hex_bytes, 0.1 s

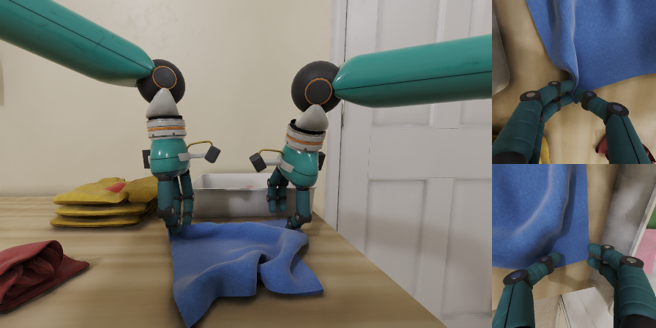R 74 140 397, -11 92 38, -27 -39 88, 39, tips 0 -28 145, 12 28 147, -12 28 147. L -116 141 348, 8 100 0, 0 0 -100, 0, tips 0 7 143, 12 -8 145, -12 -8 145. Base. Head 0 6. Camera 949, 0 10 99, 100 0 0

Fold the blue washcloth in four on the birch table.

8047F27FB81F806804AEC800800800800800800800800800800800800800800800FFF800800800800800800800800800800800800800800
